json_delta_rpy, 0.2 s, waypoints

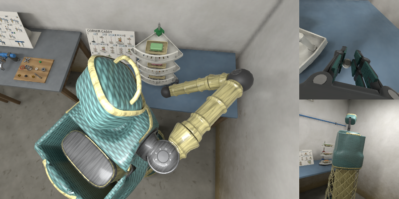R 591 11 66, 70 -10 -71, -14 -99 0, 24. Base. Camera 52 -221 1297, 22 27 -94, 66 -75 -6

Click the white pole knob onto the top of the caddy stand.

{"arm": {"position": {"x": 0.8, "y": 0.5, "z": 54.5}, "rotation": {"roll": -0.1, "pitch": 0.0, "yaw": -0.1}, "grip": 0.00}}
